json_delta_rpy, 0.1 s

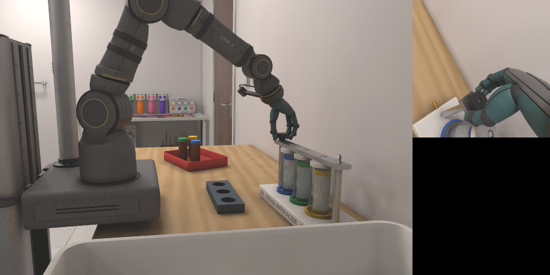R 533 74 180, -1 -2 -100, 95 31 -2, 37, tips 13 15 105, 20 64 105, 5 64 106. Base. Camera 144 -812 328, 18 97 -16, 98 -19 0

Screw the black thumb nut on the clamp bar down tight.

{"arm": {"position": {"x": -0.2, "y": -0.1, "z": 1.1}, "rotation": {"roll": -0.2, "pitch": 0.0, "yaw": 10.9}}}
